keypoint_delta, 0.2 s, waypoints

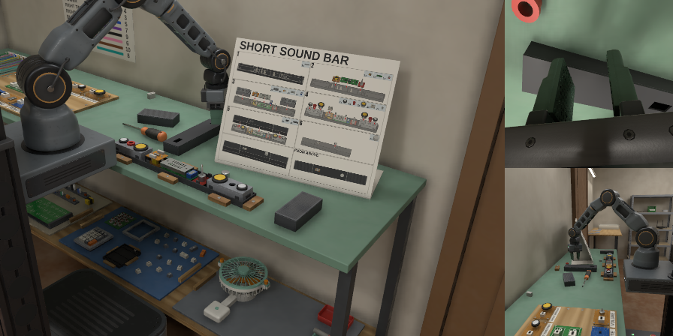R -84 618 1511, 6 100 -1, -7 -1 -100, 33. Base. Camera 695, 2 46 89, 100 -4 0

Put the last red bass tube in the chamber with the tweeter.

R533513534501500498480500501 B500500500
